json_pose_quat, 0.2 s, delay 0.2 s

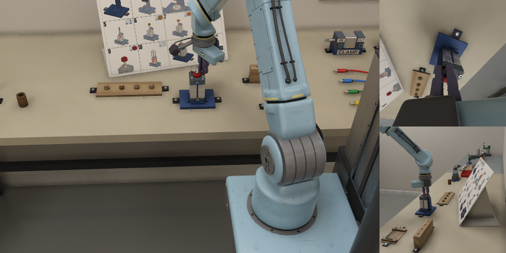R 220 -474 110, -1 0 -100, -55 84 0, 7. Camera 323 706 901, -4 -75 -66, -100 5 1
{"arm": {"position": [0.220, -0.474, 0.110], "rotation": [0.003, 0.285, -0.959, 0.000], "gripper": 0.007}}

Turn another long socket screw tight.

{"arm": {"position": [0.223, -0.474, 0.110], "rotation": [0.003, 0.602, -0.798, 0.000], "gripper": 0.001}}
